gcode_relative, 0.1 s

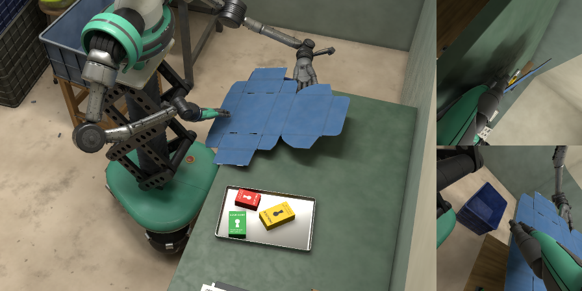R 309 -108 822, 25 -8 -97, 16 99 -4, 31, tips 55 104 74, 27 145 95, 4 154 102, -18 145 97, -39 121 87. L 579 165 965, 1 -75 66, -32 62 71, 30, tips 55 -104 75, 27 -144 97, 4 -154 102, -18 -145 98, -40 -123 85. Base. Camera 920 -1360 2409, -27 58 -77, 92 39 -3

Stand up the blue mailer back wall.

T1 G91 G1 X-1.2 Y0.4 Z0.6 A0.5 B0.2 C-0.5 S30.3
T2 G91 G1 X0.6 Y-0.6 Z-0.6 A0.0 B0.0 C0.0 S29.9
